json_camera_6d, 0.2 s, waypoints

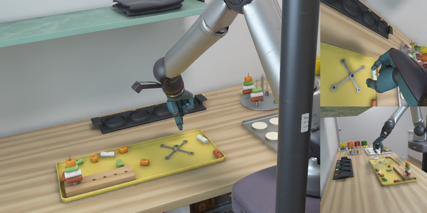R 65 54 1280, 23 92 31, 12 -34 93, 13, tips 15 27 124, 15 67 126, 6 44 74, -10 41 66, -21 39 60. Base. Camera 1498, -9 -91 -41
{"arm": {"position": [0.065, 0.054, 1.280], "rotation": [-0.966, 0.180, 0.187, 0.116, -0.345, 0.931], "gripper": 0.013, "thumb": [0.015, 0.027, 0.124], "index": [0.015, 0.067, 0.126], "middle": [0.006, 0.044, 0.074], "ring": [-0.010, 0.041, 0.066], "little": [-0.021, 0.039, 0.060]}, "base": [0.000, 0.000, 0.000]}

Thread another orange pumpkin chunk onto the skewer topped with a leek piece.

{"arm": {"position": [0.011, 0.084, 1.238], "rotation": [-0.981, 0.017, 0.194, 0.173, -0.385, 0.907], "gripper": 0.013, "thumb": [0.015, 0.027, 0.124], "index": [0.015, 0.067, 0.126], "middle": [0.006, 0.044, 0.074], "ring": [-0.010, 0.041, 0.066], "little": [-0.021, 0.039, 0.060]}, "base": [0.000, 0.000, 0.000]}
